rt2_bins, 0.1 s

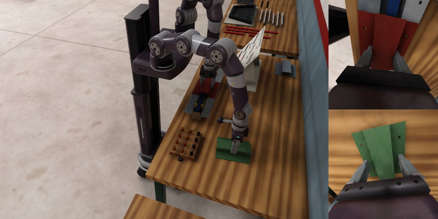R 486 -341 927, 0 0 -100, -12 99 0, 82. L 257 28 972, -1 0 -100, 100 -1 -1, 57. Base. Camera 451 -1149 1855, -28 68 -68, 93 36 -2

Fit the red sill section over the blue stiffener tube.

0 128 128 124 128 128 128 48 128 128 128 128 128 128 129 128 128 128
